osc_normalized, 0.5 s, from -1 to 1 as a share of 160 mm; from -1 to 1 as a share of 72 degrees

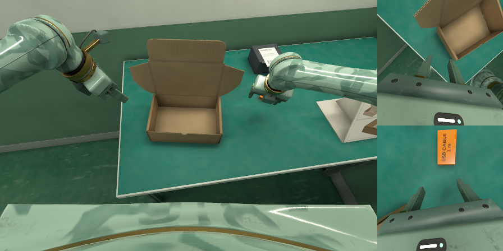R 525 -274 85, 34 -13 -93, -35 -94 0, 80. L 448 202 201, 23 -26 -94, -74 -68 1, 40. Base. Camera 119 0 596, 49 0 -87, 0 -100 0

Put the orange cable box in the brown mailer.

[0.491, -0.430, -0.093, 0.039, 0.078, -0.167, -0.54, 0.000, 0.000, 0.000, 0.000, 0.000, 0.000, 0.28, 0.000, 0.000, 0.000]
